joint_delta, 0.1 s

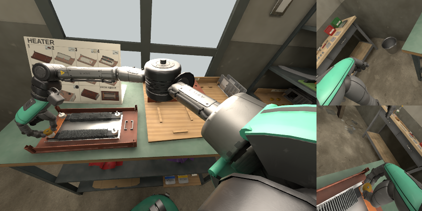R joints 94 7 -91 61 -65 60 129, 538 121 63, 0 0 -100, -11 99 0, 15, tips 15 32 124, 24 62 125, 6 63 124, -10 40 61, -21 40 55. L joints 88 111 -70 137 68 -75 62, 377 424 166, -1 0 -100, -85 -52 1, 96, tips 15 12 123, 21 -106 124, 4 -106 125, -13 -107 122, -28 -104 102. Torso joints 216. Base. Head -35 37. Camera 139 -50 449, 55 -46 -70, -57 -82 9

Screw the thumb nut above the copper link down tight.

R501500500500500501500487t500500499i500501500m501500500r500500502l500499500 B500500500
